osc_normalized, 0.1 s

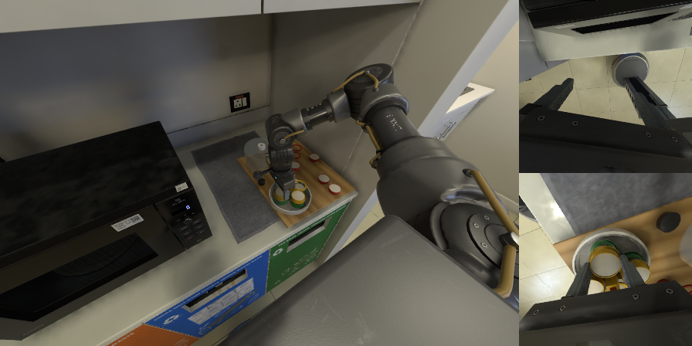R 462 -363 997, -2 -12 -99, 99 -12 0, 51. L 350 330 1312, 0 0 -100, -34 -94 0, 110. Base. Head -32 46. Camera 119 -43 1581, 59 -37 -72, -53 -85 0

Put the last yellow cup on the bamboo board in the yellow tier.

[0.002, -0.001, -0.003, 0.000, 0.000, 0.000, -0.12, 0.000, 0.000, 0.000, 0.000, 0.000, 0.000, -1.00, 0.000, 0.000, 0.000, 0.000, 0.000]
